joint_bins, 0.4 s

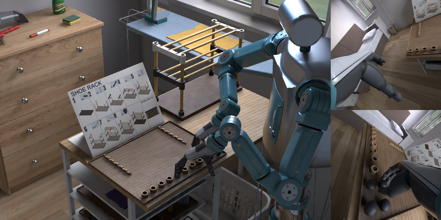R joints 57 36 -100 117 9 -73 89, 379 -100 31, 0 0 -100, 99 16 0, 19, tips 15 30 124, 24 65 126, 6 64 125. L joints 22 28 3 127 28 -106 15, 443 311 234, 0 0 -100, -100 0 0, 96, tips 15 12 123, 21 -106 124, 4 -106 125. Torso joints 390. Base. Camera 556 1741 1362, -1 -85 -52, -100 1 0

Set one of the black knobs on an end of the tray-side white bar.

129 129 129 131 129 126 127 12 128 128 128 128 127 128 128 127 128 128 128 128 128 128 128 128 255 128 128 128 128 128 128 128 128 128 128 128 128 128
